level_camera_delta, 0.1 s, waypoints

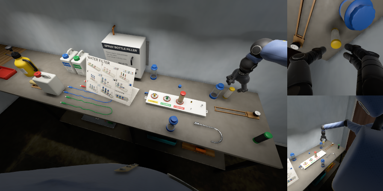R 668 687 607, 33 93 18, -33 -6 94, 54, tips 0 -39 176, 15 37 178, -15 38 178. Base. Camera 830, 0 80 61, 100 1 0

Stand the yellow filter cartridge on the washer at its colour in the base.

R501534500500500501501t500500500i500500500m500500500 B500500500
